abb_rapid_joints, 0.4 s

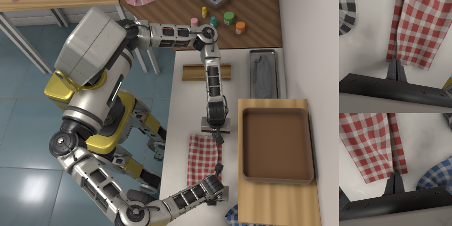R joints 87 29 -120 83 96 -59 -52, 465 -158 32, -6 3 -100, 97 24 -5, 2. L joints 67 30 -94 96 71 -75 -8, 405 87 32, -4 -6 -100, -97 -24 5, 2. Torso joints 444. Base. Camera 592 -376 1222, -30 38 -88, 92 34 -17
T_ROB_R: MoveAbsJ [86.7,29.0,-120.2,82.7,95.6,-58.6,-51.9], vmax, fine, tool0;
T_ROB_R: g_MoveTo 1.8;
T_ROB_L: MoveAbsJ [66.9,30.1,-94.0,96.0,71.3,-74.6,-7.8], vmax, fine, tool0;
T_ROB_L: g_MoveTo 1.7;
Set_torso [443.9];
Set_base [0.0,0.0,0.0];

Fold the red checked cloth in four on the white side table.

T_ROB_R: MoveAbsJ [84.7,27.7,-119.7,79.4,95.4,-57.5,-53.4], vmax, fine, tool0;
T_ROB_R: g_MoveTo 0.0;
T_ROB_L: MoveAbsJ [66.1,29.4,-94.1,93.0,70.7,-73.2,-9.9], vmax, fine, tool0;
T_ROB_L: g_MoveTo 0.2;
